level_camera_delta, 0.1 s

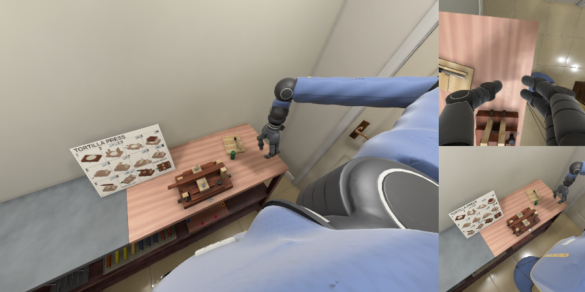R 257 648 525, -1 100 -3, 44 -2 -90, 37, tips 0 -31 176, 15 28 178, -15 29 178. Base. Head -30 49. Camera 1702, 0 75 66, 100 0 0

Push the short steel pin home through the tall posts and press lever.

R501500500500500500499t500501500i500500500m500499499 B500500500
